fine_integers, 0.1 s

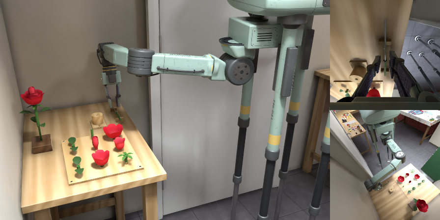R 690 -278 46, -5 26 -96, -98 -18 0, 22. Base. Camera 696 1138 635, -16 -90 -41, -98 18 -1
68958,-27757,4594,-22770,18911,3090,2222,0,0,0

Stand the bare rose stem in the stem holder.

68940,-27856,2794,-22846,18781,2978,2223,-14,-2,0
